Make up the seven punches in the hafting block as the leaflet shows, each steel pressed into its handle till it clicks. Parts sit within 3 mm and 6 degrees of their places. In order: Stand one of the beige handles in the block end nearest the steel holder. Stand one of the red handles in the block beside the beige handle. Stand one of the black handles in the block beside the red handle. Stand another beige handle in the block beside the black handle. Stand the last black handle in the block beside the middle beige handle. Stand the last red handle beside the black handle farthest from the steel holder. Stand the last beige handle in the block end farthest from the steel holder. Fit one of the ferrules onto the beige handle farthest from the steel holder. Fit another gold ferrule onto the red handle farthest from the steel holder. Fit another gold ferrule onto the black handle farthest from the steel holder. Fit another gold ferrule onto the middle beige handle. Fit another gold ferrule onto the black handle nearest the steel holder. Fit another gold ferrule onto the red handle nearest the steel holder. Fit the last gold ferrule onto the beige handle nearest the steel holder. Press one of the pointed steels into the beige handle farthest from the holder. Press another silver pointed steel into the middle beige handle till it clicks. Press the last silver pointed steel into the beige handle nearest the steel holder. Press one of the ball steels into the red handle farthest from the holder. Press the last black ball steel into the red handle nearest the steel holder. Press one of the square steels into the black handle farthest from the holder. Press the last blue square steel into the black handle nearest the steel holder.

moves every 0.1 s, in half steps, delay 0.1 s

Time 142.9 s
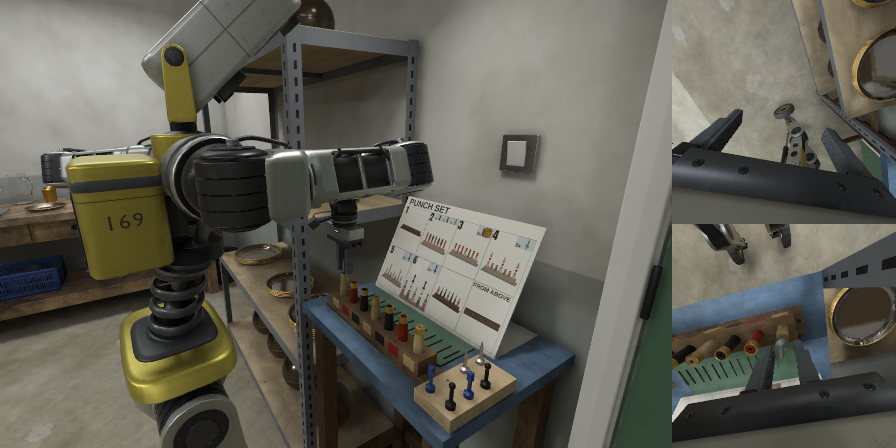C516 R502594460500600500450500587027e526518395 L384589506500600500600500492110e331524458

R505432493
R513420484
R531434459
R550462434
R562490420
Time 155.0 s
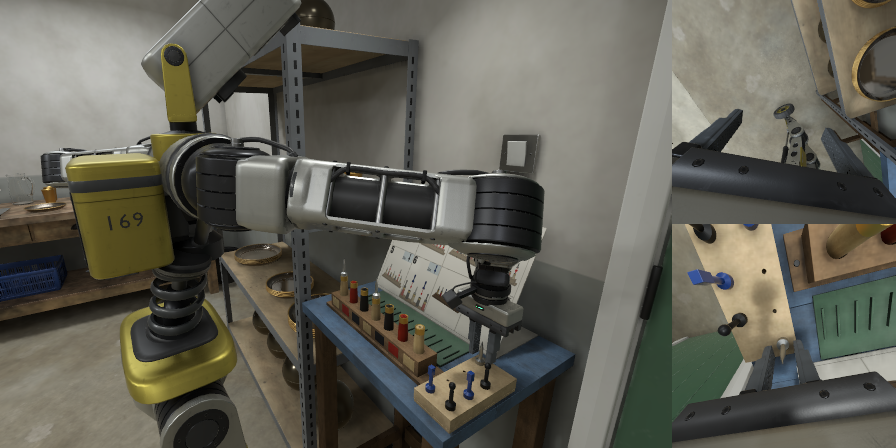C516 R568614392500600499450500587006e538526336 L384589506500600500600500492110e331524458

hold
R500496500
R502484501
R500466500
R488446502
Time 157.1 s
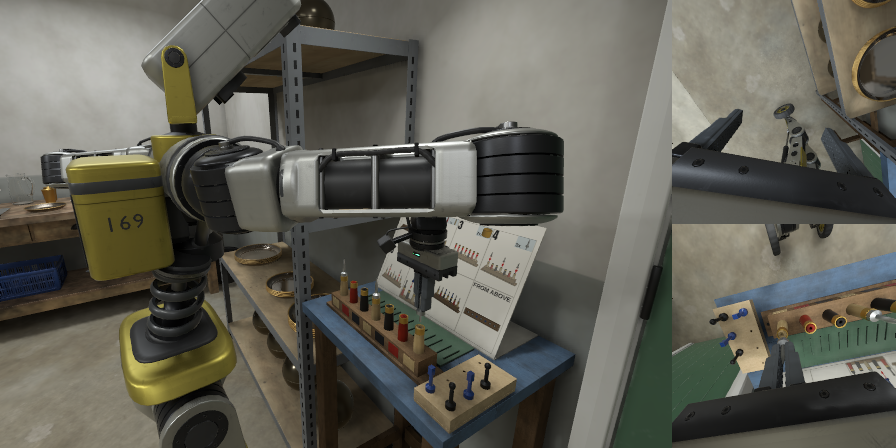C516 R538588398500600500450500587005e536514328 L384589506500600500600500492110e331525458

R499512497
R500512500
R500510500
R500510500
R500512500
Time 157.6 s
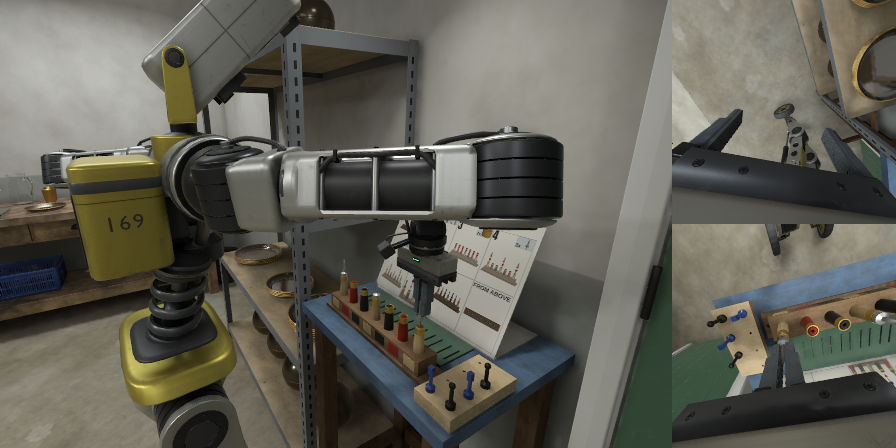C516 R538591397500600500450500587005e536515328 L384589506500600500600500492110e331525458

R500512500
R500512500
R500514500
R500516500
R501516498
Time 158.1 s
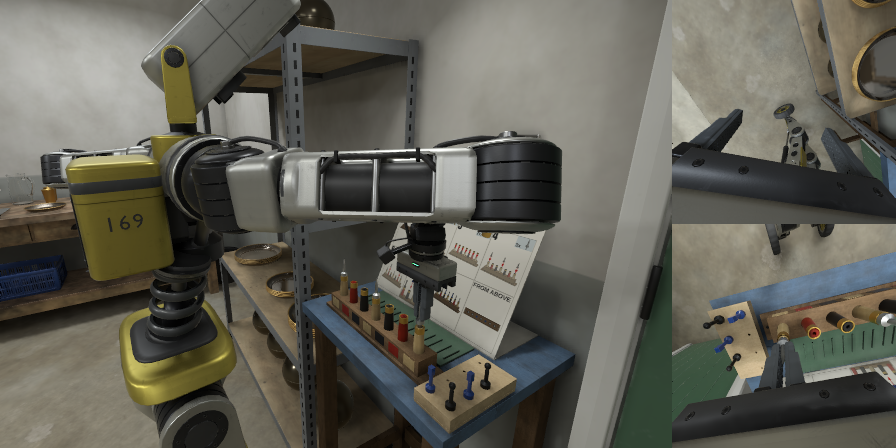C516 R538594397500600500450500587005e536516329 L384589506500600500600500492110e331525458

R501516498
R501520498
R499524497
R499524497
R499522497
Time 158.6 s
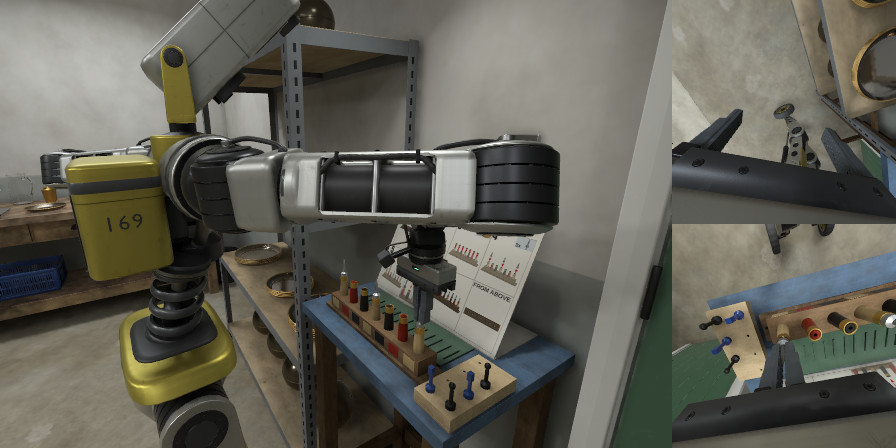C516 R538595397500600500450500587005e537517329 L384589506500600500600500492110e331524458

hold
hold
R500512496
R500504496500500500522
R499502497
hold
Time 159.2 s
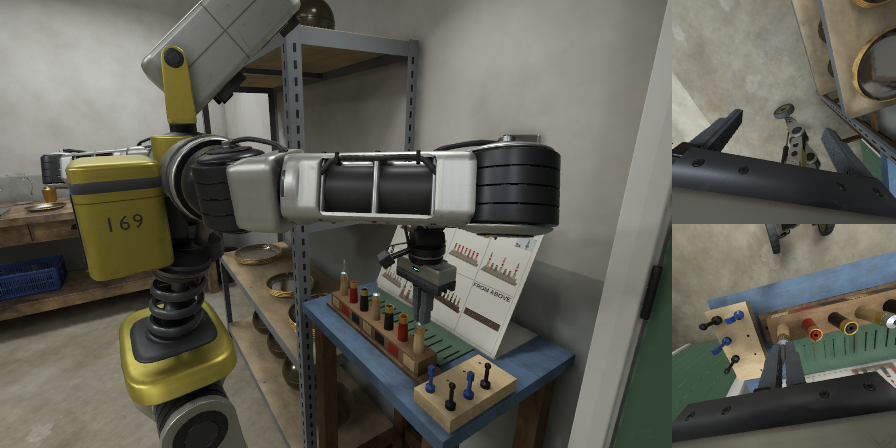C516 R538596397500600500450500587027e536517329 L384589506500600500600500492110e331525458

hold
R500496500
R502480501
R501458498
R501432492
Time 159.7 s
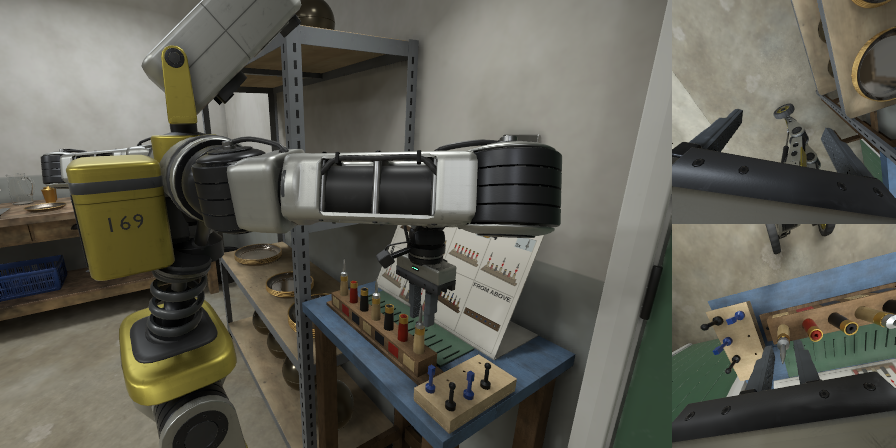C516 R538592397500600500450500587027e536516327 L384589506500600500600500492110e331525458

R505422478e485468468
R510460446e475484446
R514510417
R518546407
R517560409
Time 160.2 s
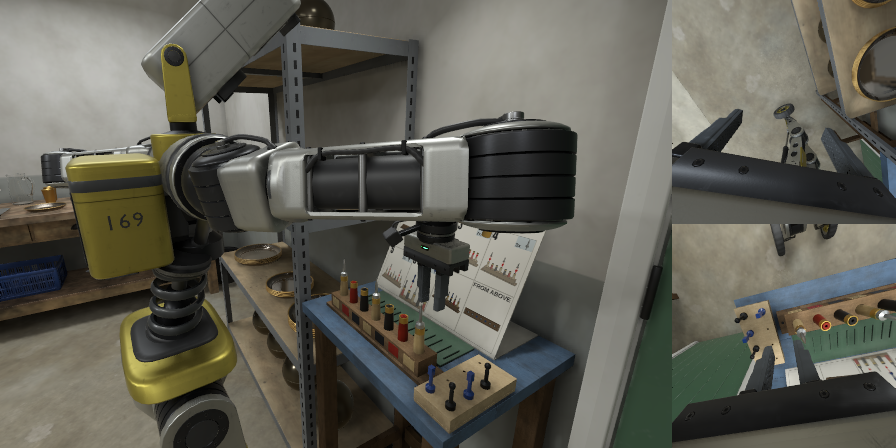C516 R541584384500600501450500587027e528515312 L384589506500600500600500492110e331524458

R515564419
R513562429
R509552454
R506540476
R503522493
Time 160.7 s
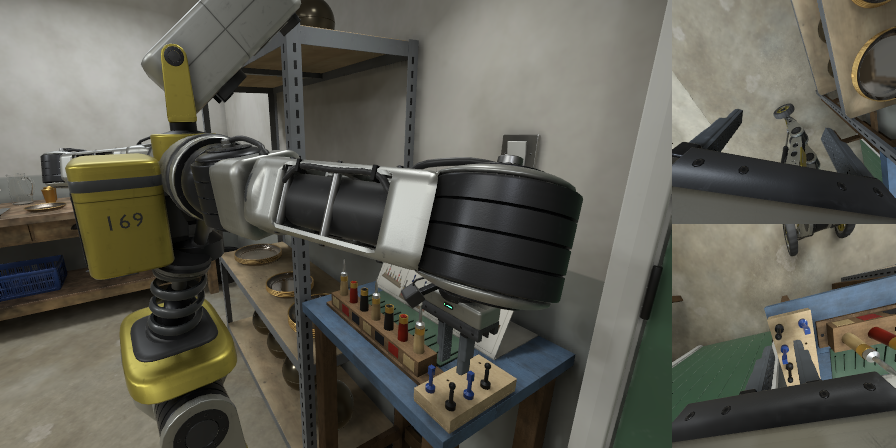C516 R544599366500600500450500587027e521520302 L384589506500600500600500492110e331524458

hold
hold
hold
R499514502
R500532500498500499500
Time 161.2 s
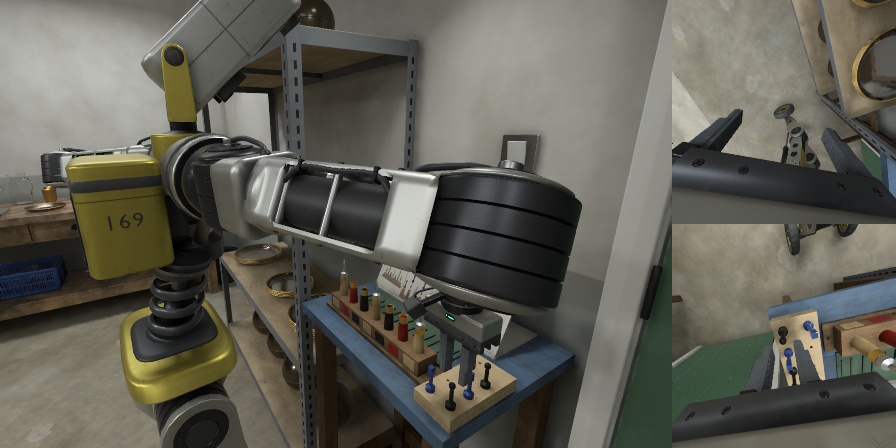C516 R544602366500600500450500587027e521520302 L384589506500600500600500492110e331524458

R501544498
R500548500
R500540500
R498528499
R500514500
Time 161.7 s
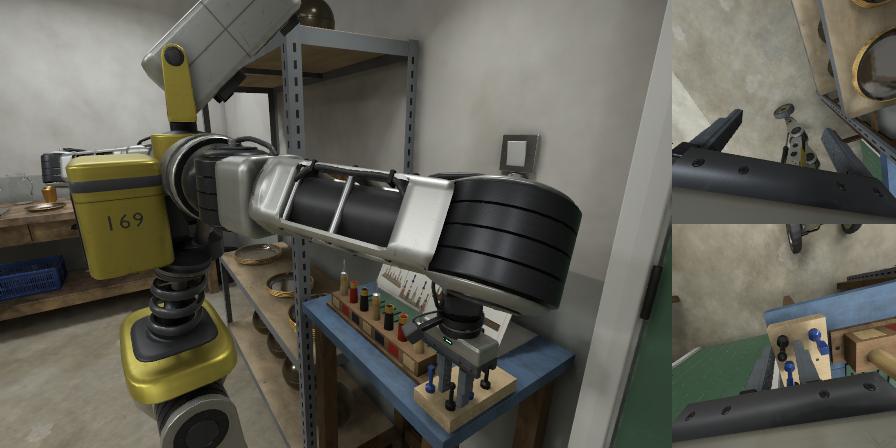C516 R544613365500600499450501587027e524522306 L384589506500600500600500492110e331524458

hold
hold
R500500500499500502472
hold
R500500500
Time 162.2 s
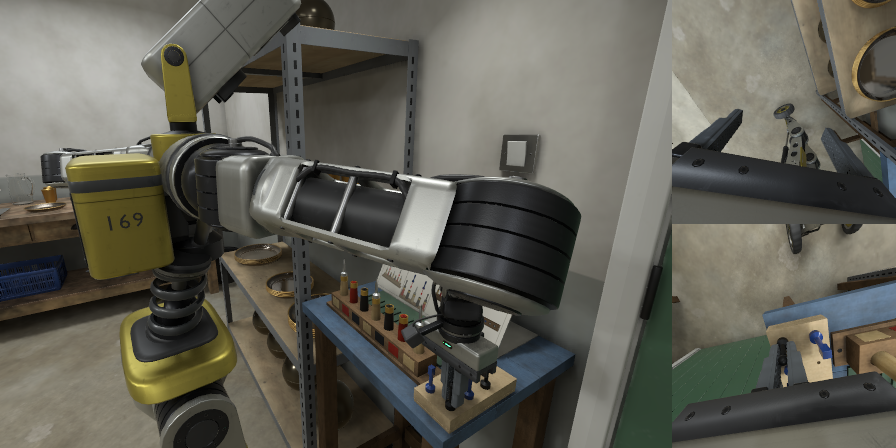C516 R544614365500600499450501587009e525523306 L384589506500600500600500492110e331524458

hold
R500496500
R500482500
R499462502
R497438507
R492422518e493478491 Le500502500
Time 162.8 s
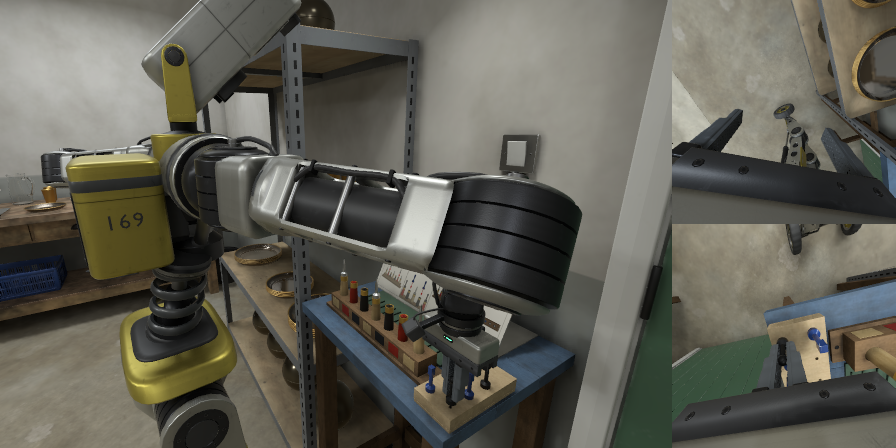C516 R544608366500600499450501587009e523521304 L384589506500600500600500492110e331524458

R481426544500500500500
R471440568
R466452581
R464456585
R463456587e540474574
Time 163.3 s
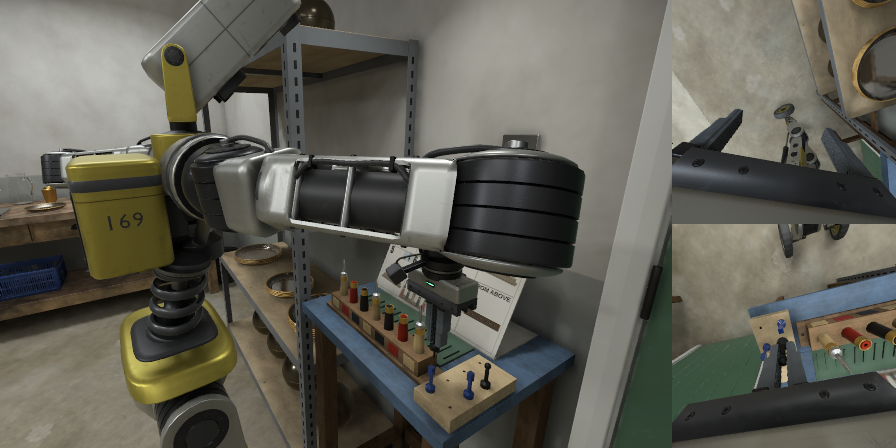C516 R537591381500600499450501587009e530516315 L384589506500600500600500492110e331524458

R463456587
R462462588
R462466588
R462472590
R461476592e514482599
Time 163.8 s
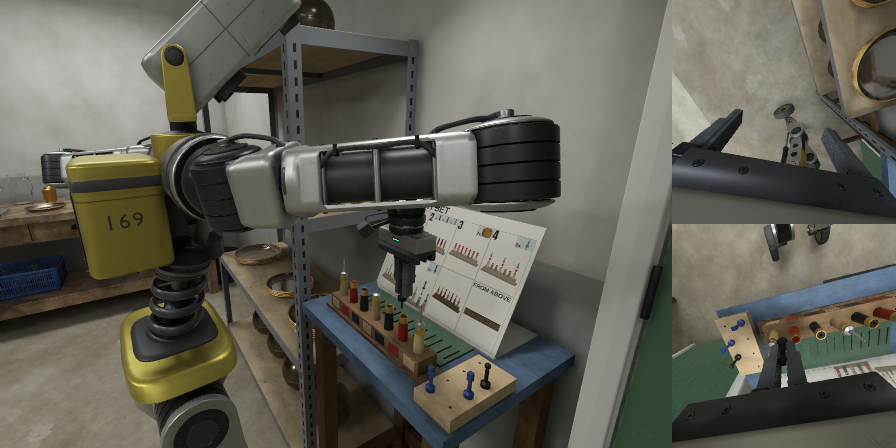C516 R527580405500600499450501587009e538510339 L384589506500600500600500492110e331524458

R460484594e507482601
R462488595e500490602
R460492594e494494597
R460496594e486498599
R460500594e480506598
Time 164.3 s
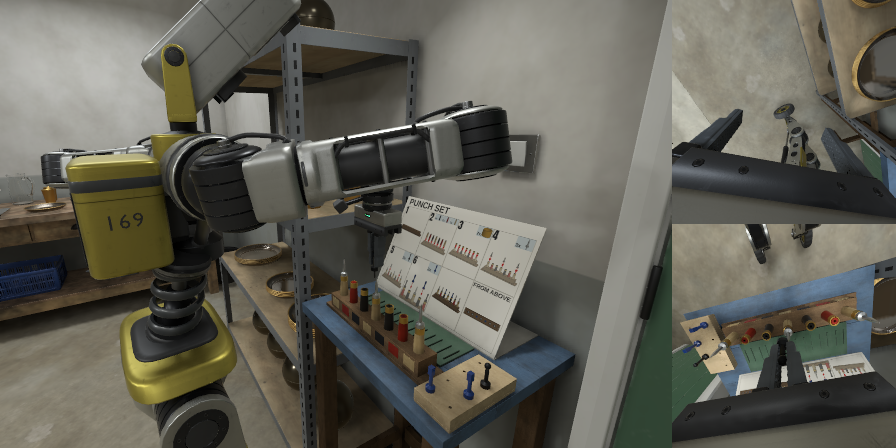C516 R516576431500600499450501587009e538507367 L384589506500600500600500492110e331525458

R462508590e474506591
R470534570e477518570
R480556546
R492554523
R499540506
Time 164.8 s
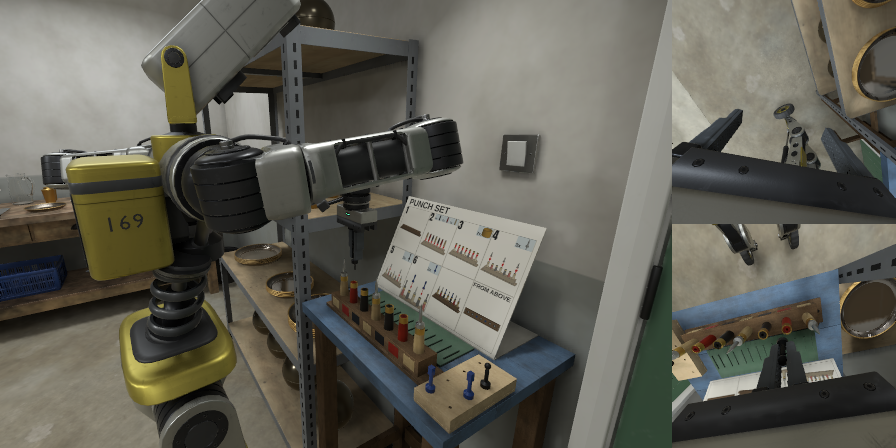C516 R508585449500600499450501587009e532513385 L384589506500600500600500492110e331525458

R500520500
hold
hold
hold
R500504500
R500510500
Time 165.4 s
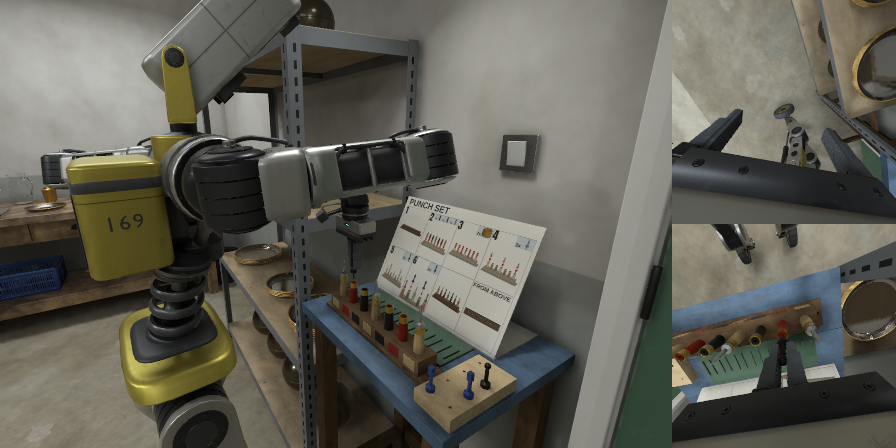C516 R508588450500600499450501587009e532515385 L384589506500600500600500492110e331525458

R500512500
R500512500
R500512500
R500512500
R500510500
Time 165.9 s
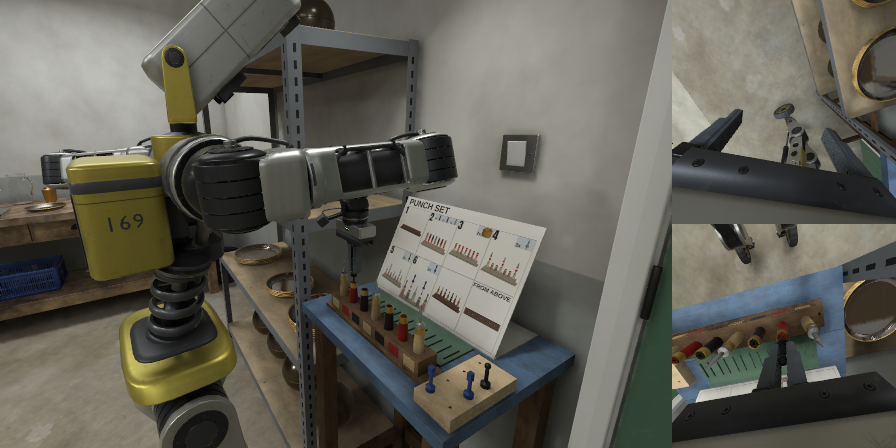C516 R508592450500600499450501587009e532516385 L384589506500600500600500492110e331525458

R500512500
R500514500
R501516498
R501514498
R501516498
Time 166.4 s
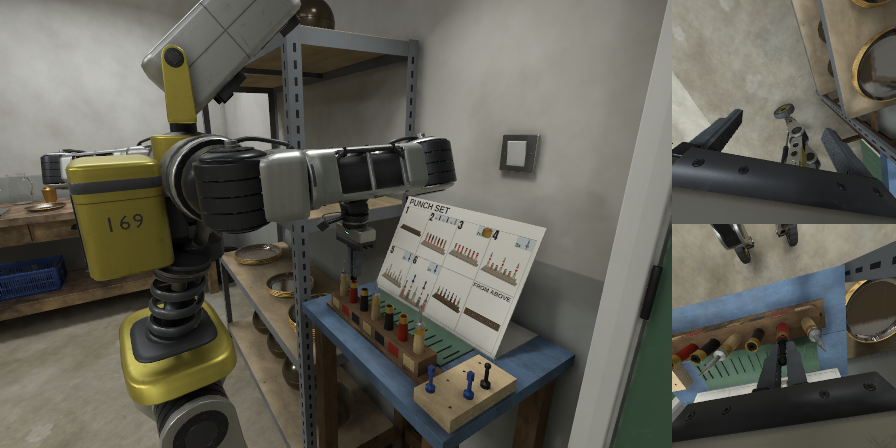C516 R508594450500600500450500587009e532518385 L384589506500600500600500492110e331525458

R501518498
R501522498
R501526498
R501524498500500500500
R499524497
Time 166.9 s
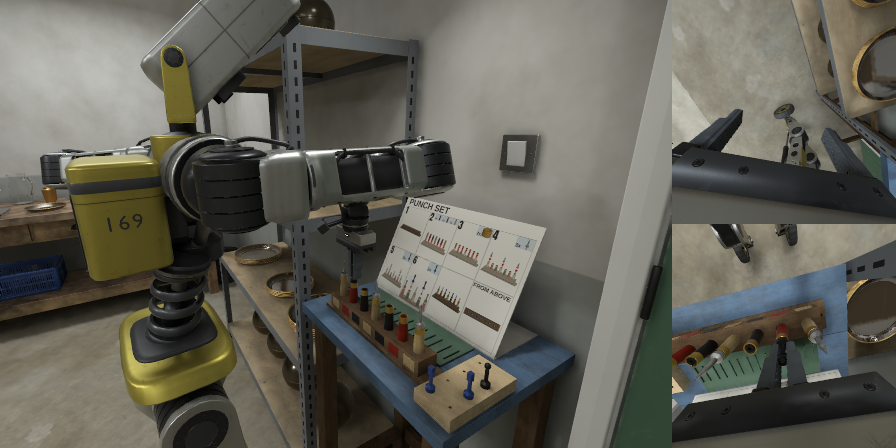C516 R508595450500600500450500587009e532519386 L384589506500600500600500492110e331525458

hold
hold
R500514496
R500504496497500501519
R502502496
R501502498500500500500
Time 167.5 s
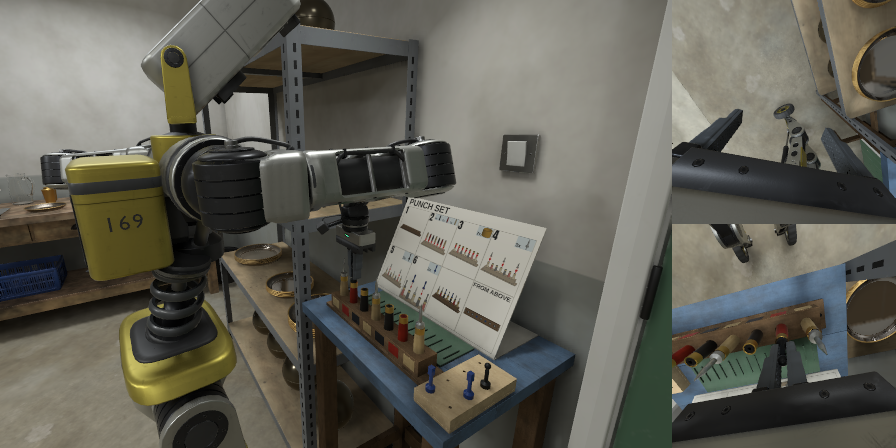C516 R508595450500600500450500587027e532519385 L384589506500600500600500492110e331525458

hold
R500496500
R500482500
R501460498
R505434493
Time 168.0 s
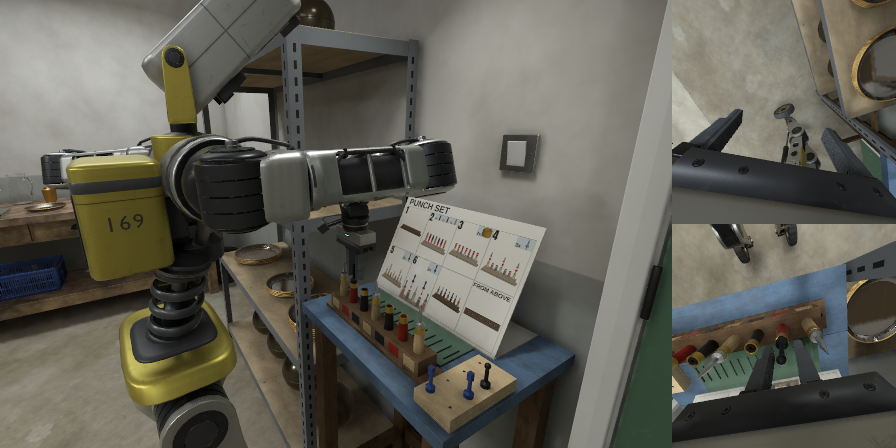C516 R508593450500600500450500587028e533516384 L384589506500600500600500492110e331525458

R514420482
R534440456
R552470433
R562494420
R564506416e519496408
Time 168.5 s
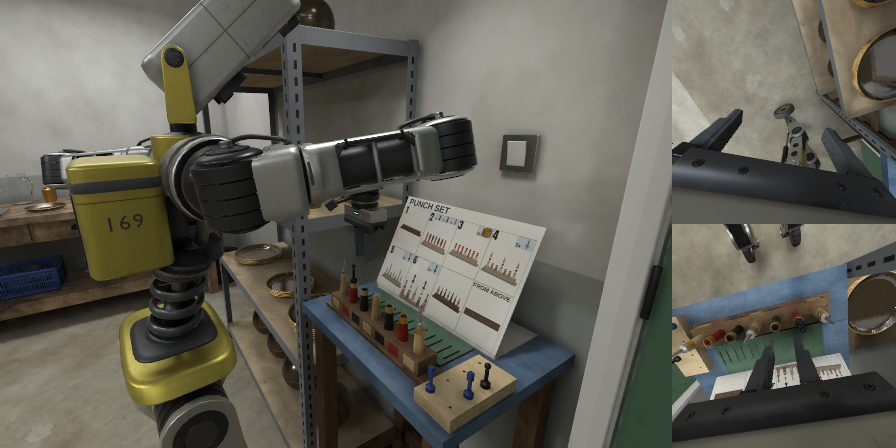C516 R517579439500600500450500587028e538510368 L384589506500600500600500492110e331525458

R564514416e513502412
R563518418e508506410
R563520418
R563522418
R563524418
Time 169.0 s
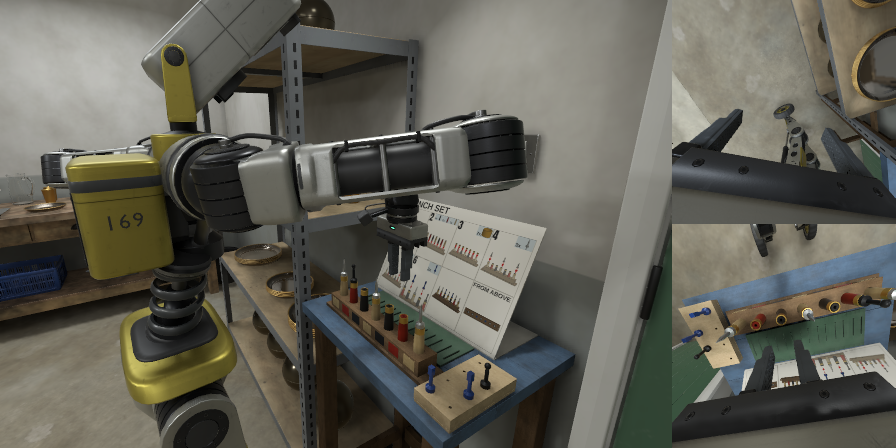C516 R534583416500600500450500587028e539512343 L384589506500600500600500492110e331524458

R563528418
R562530420
R561532422
R560534421e482510445
R560536421e482510451
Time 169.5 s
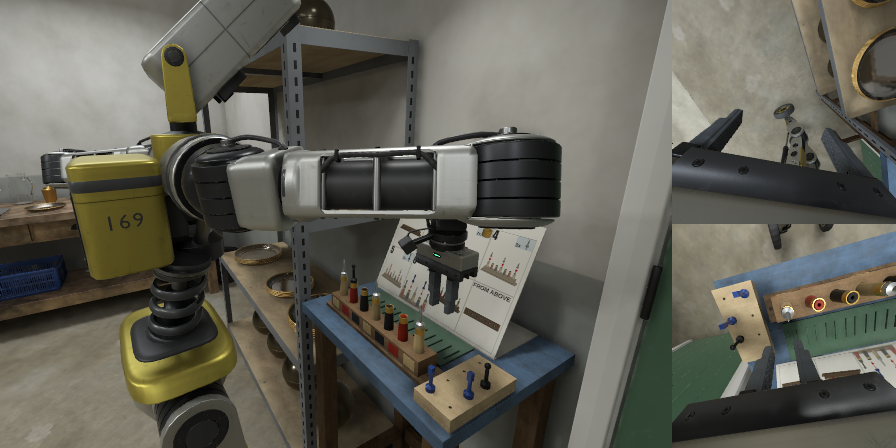C516 R551591394500600500450500587028e535516325 L384589506500600500600500492110e331524458

R558534425e481508457
R552532433
R536530457
R518530479
R505518493
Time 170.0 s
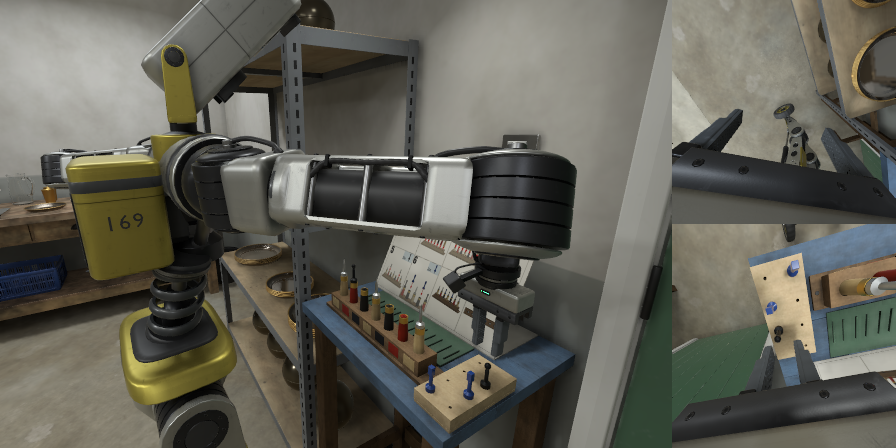C516 R564600378499600500450500587028e532519318 L384589506500600500600500492110e331525458

R501506498
hold
hold
R500514500
R500530500
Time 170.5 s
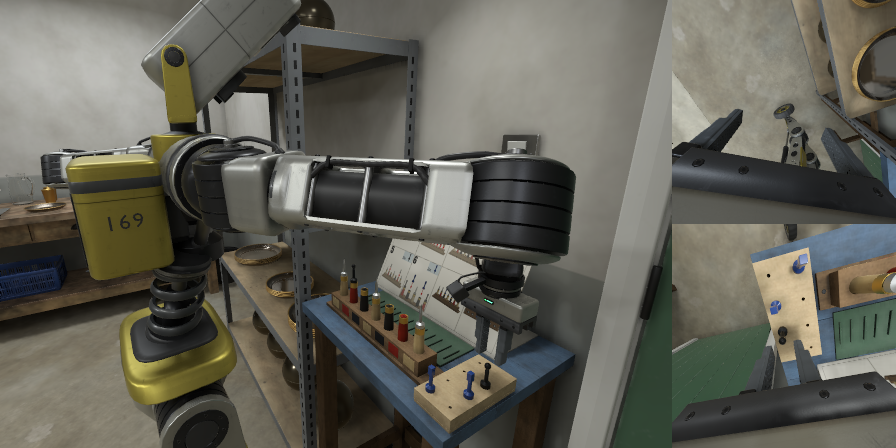C516 R564602377500600500450500587028e532520319 L384589506500600500600500492110e331525458

R501544498500498500500
R498550499
R498542499
R500528500
hold
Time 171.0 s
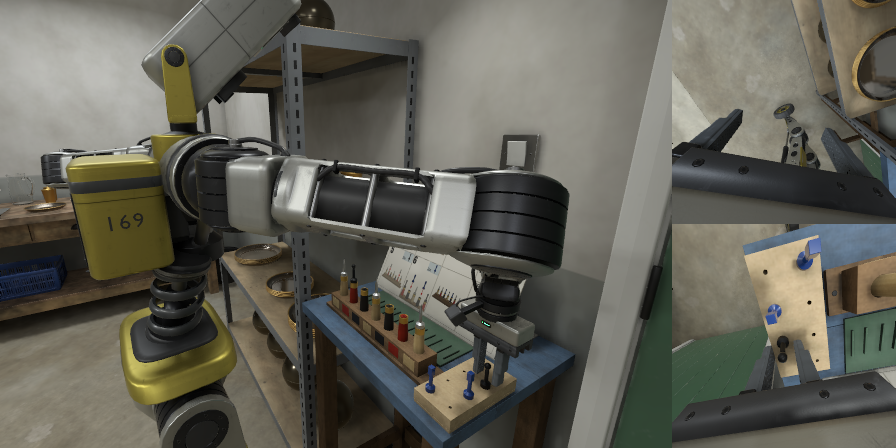C516 R564613377500600500450500586028e534524321 L384589506500600500600500492110e331525458

hold
R500500500
R500500500500500500472
hold
hold
hold
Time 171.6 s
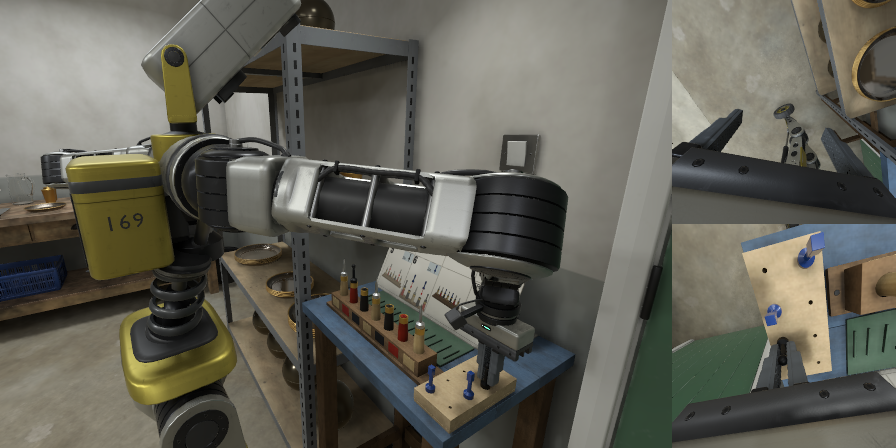C516 R564614377500600500450500586009e534524322 L384589506500600500600500492110e331525458

R500490500
R500474500
R493452506
R482432516
R470422531
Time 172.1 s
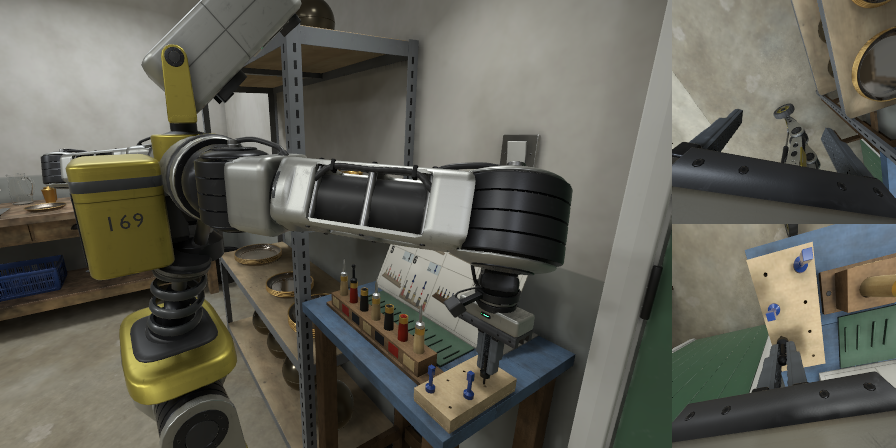C516 R562604378500600500450500586009e533521319 L384589506500600500600500492110e331525458

R459422541
R451426549e505470513
R448428552e508470521
R444434555e510472524
R439442557e512474533
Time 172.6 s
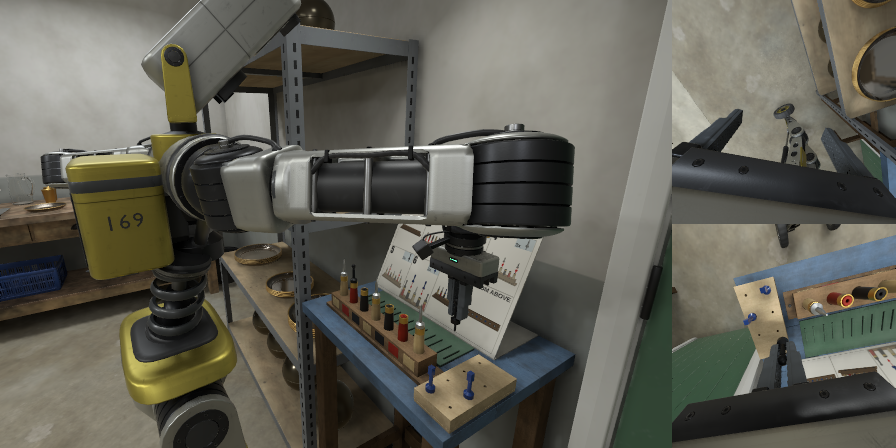C516 R549584391500600500450500586009e534513323 L384589506500600500600500492110e331525458

R435454561500500500500e514476543
R432468569e517478557
R440500559
R459540541
R478560521
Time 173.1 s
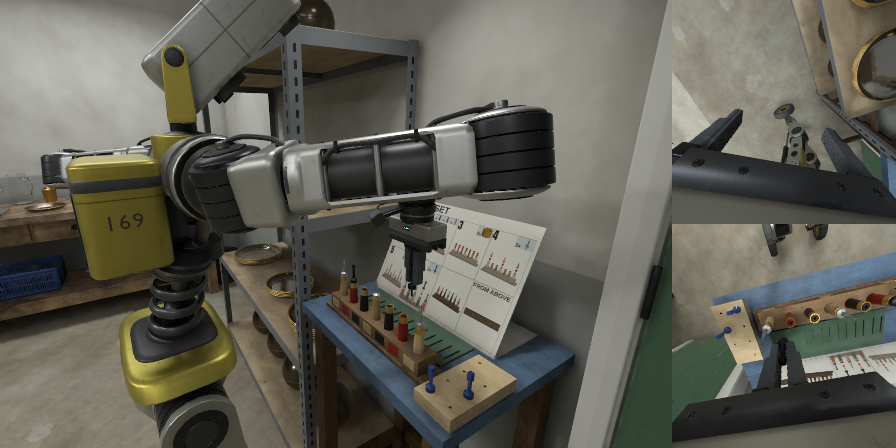C516 R533581407500600499450501586009e538510337 L384589506500600500600500492110e331525458

R492550509
R499530502
hold
R500502500
hold
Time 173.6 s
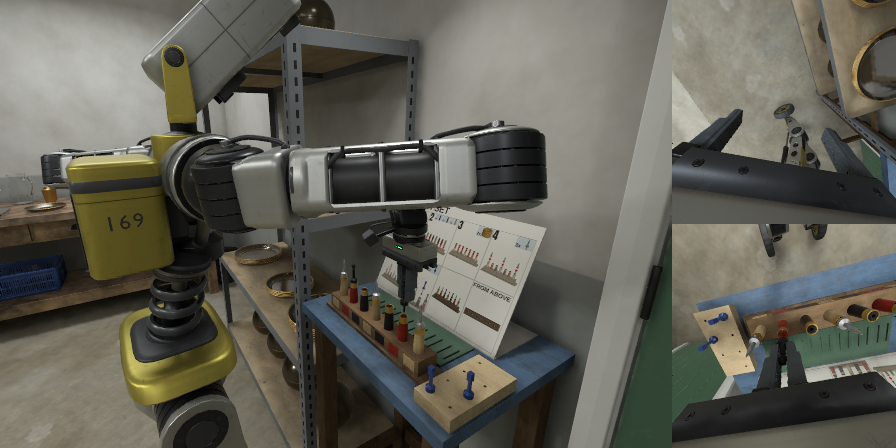C516 R532588408500600500450500586009e539514339 L384589506500600500600500492110e331525458

R500500500
R500502500
R500508500
R500512500
R500512500
R500510500
R500510500
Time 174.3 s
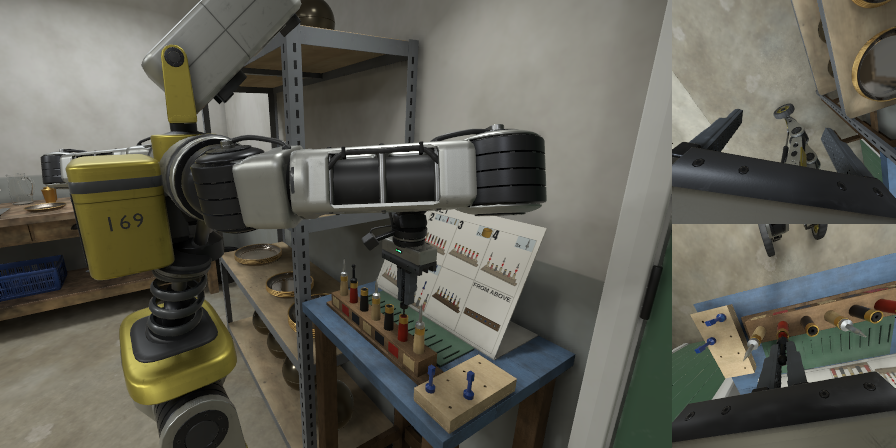C516 R532591408500600500450500586009e539515339 L384589506500600500600500492110e331525458

R500512500
R500512500
R500512500
R498516499
R498516499
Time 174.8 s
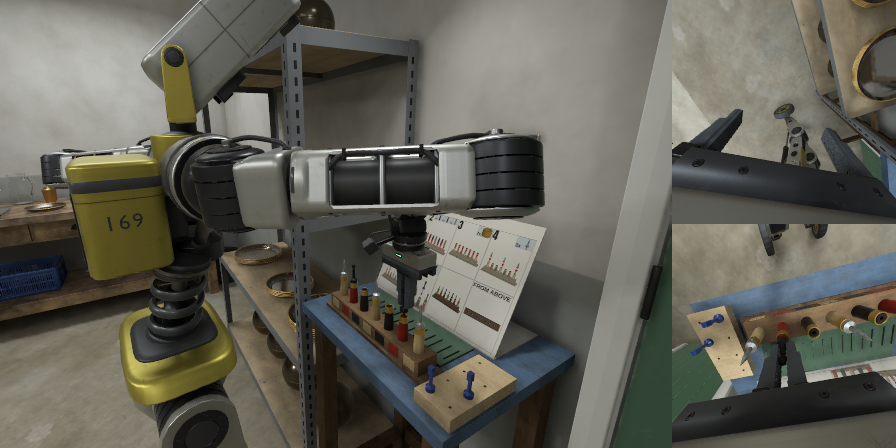C516 R532593408500600500450500586009e539516340 L384589506500600500600500492110e331525458

R500516500
R501518498
R501522498
R500524496
R500522496
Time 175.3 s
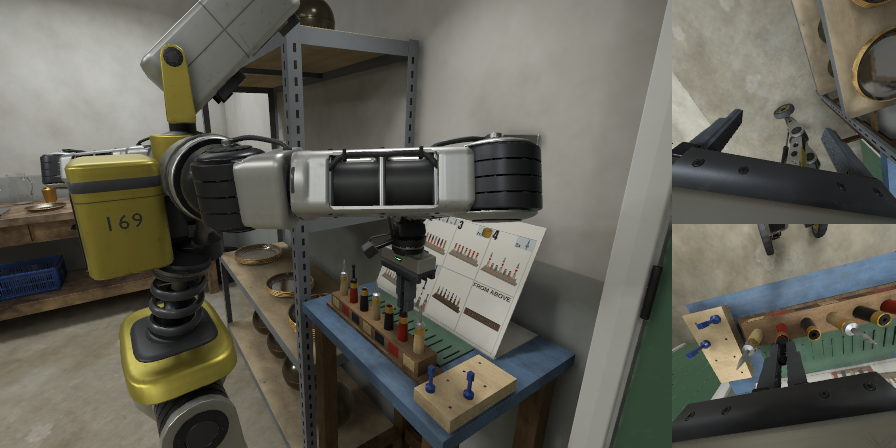C516 R532595408500600500450500586009e539517340 L384589506500600500600500492110e331525458

R500522496
hold
hold
R500512496
R500504496499500502519
R500502496
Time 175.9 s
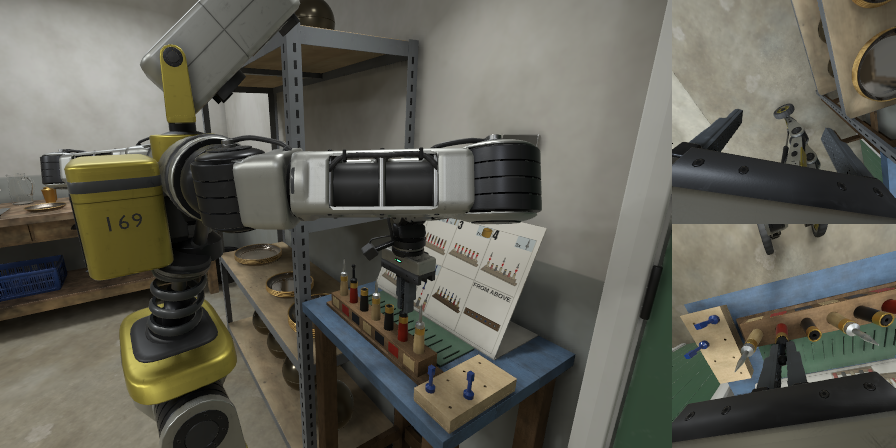C516 R532595408500600501450500586009e539517340 L384589506500600500600500492110e331525458

hold
hold
R500496500
R500484500
R500466500
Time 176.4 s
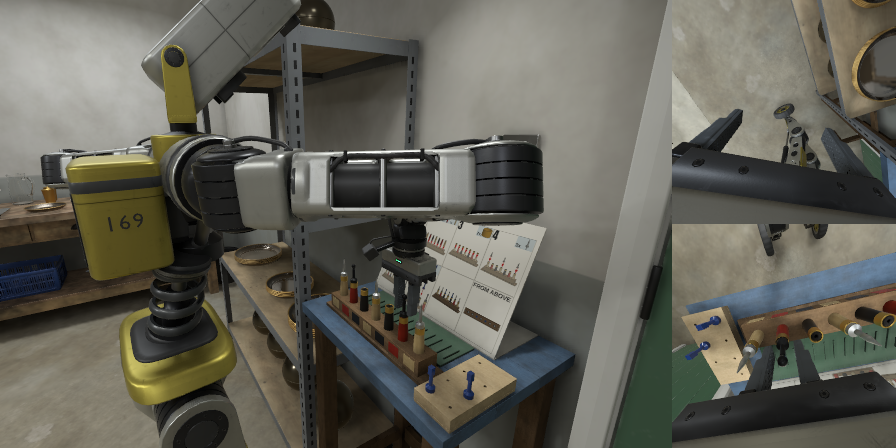C516 R532595408500600500450500586028e539517339 L384589506500600500600500492110e331525458

R501442498e497468488
R502428490
R507442462
R512470431
R515504417
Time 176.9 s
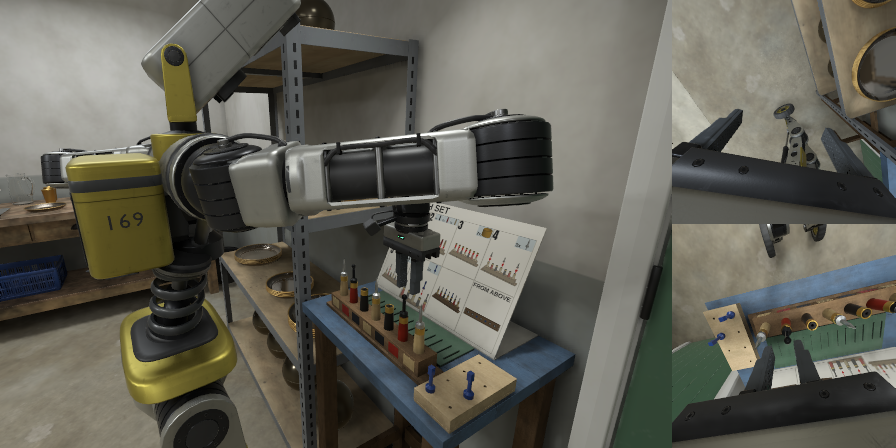C516 R533581402500600501450500586028e536511329 L384589506500600500600500492110e331524458

R516532416
R515552424
R512564431
R511566439
R508560449
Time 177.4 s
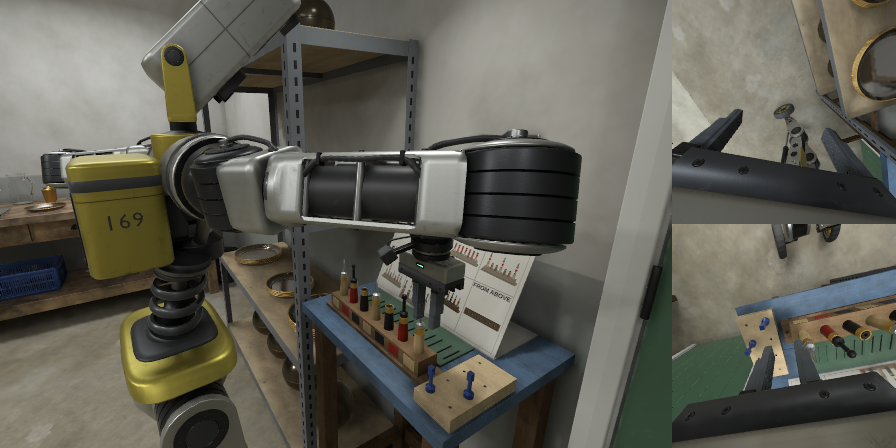C516 R537592381500600500450499586028e528518311 L384589506500600500600500492110e331524458

R507546468
R504532486
R502518496
hold
hold
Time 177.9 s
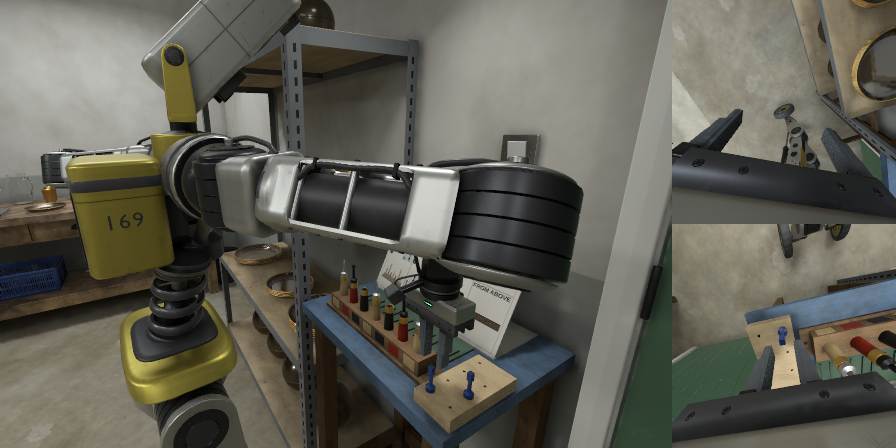C516 R538601375500600500450500586028e527520309 L384589506500600500600500492110e331524458

hold
R500514500500502500500e506498507
R500532500498502499500
R501544498
R499548497
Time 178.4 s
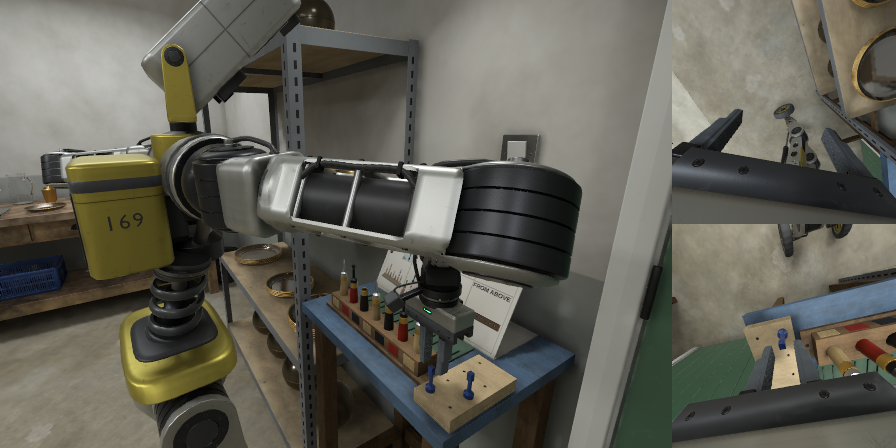C516 R538607375500600499450501587028e528521311 L384589506500600500600500492110e331524458

R498540499
R500528500
R500514500
hold
hold
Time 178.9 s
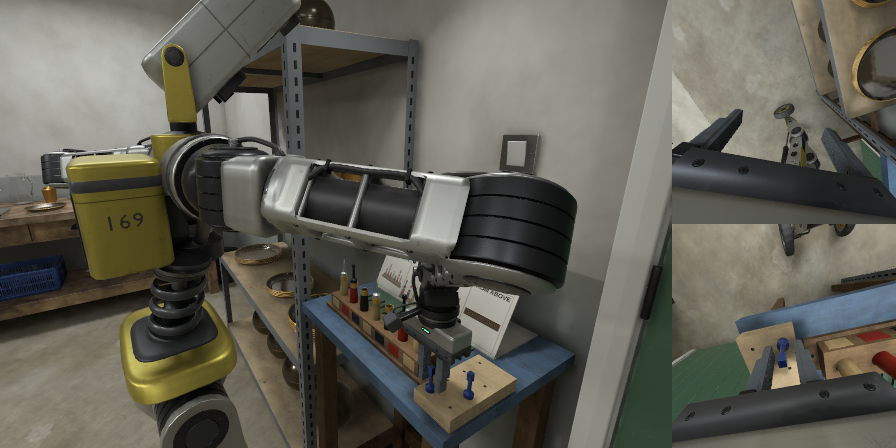C516 R538614375500600499450501587028e529523313 L384589506500600500600500492110e331524458

R500500500500500500472
hold
hold
hold
R500496500
R500482500
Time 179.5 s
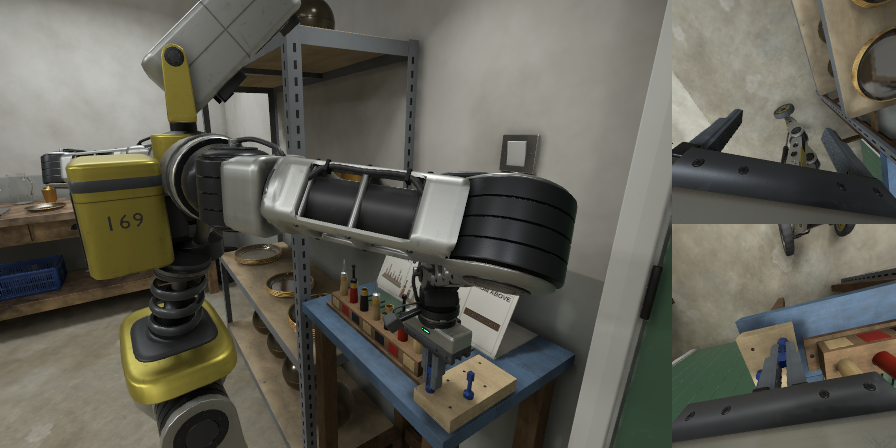C516 R538613375500600499450501587008e529523313 L384589506500600500600500492110e331524458

R500462504
R495442517
R488430534
R479430554e517476531
R472438571e529472554
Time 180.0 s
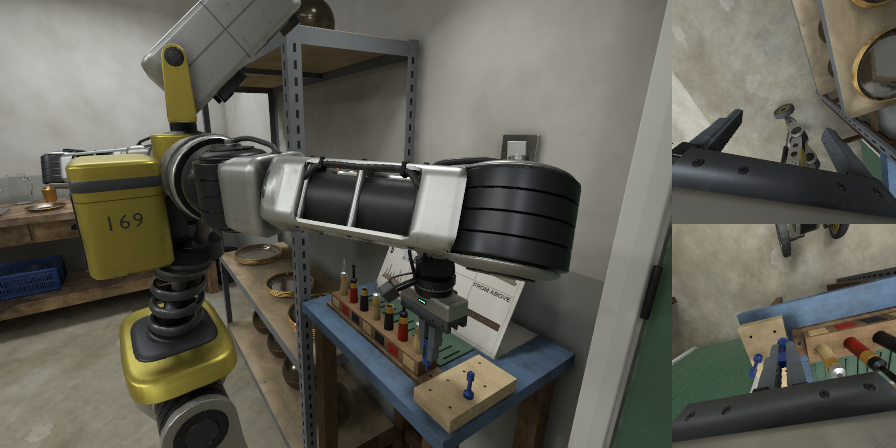C516 R536598382500600500450500587008e530518315 L384589506500600500600500492110e331524458

R471442579
R468444580
R467446582
R469450584
R469458589
